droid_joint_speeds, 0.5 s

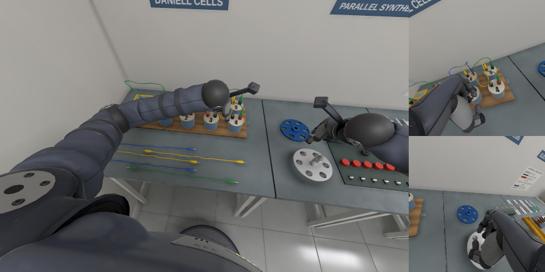R joints 74 56 -80 118 43 -77 96, 552 -209 209, 11 23 -97, 91 -42 0, 9, tips 18 30 106, 18 64 107, 7 44 74, -10 41 66, -21 39 59. L joints 59 33 -63 115 31 -97 93, 551 97 210, 11 -23 -97, -91 -42 -1, 9, tips 18 -30 107, 18 -64 108, 6 -43 74, -10 -40 66, -22 -39 59. Torso joints 792. Base. Camera 119 25 644, 56 21 -80, 35 -94 0

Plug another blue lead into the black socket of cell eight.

[0.00, 0.00, 0.00, 0.01, 0.00, 0.00, 0.00, 0.90, 0.000, 0.000, 0.000, 0.000, 0.000, 0.000, 0.000, 0.000, 0.000, 0.000, 0.000, 0.000, 0.000, 0.000, 0.000, -0.07, 0.15, 0.05, 0.13, 0.04, 0.05, -0.01, 0.90, 0.000, 0.000, 0.000, 0.000, 0.000, 0.000, 0.000, 0.000, 0.000, 0.000, 0.000, 0.000, 0.000, 0.000, 0.000, 0.000, 0.000, 0.000, 0.000]
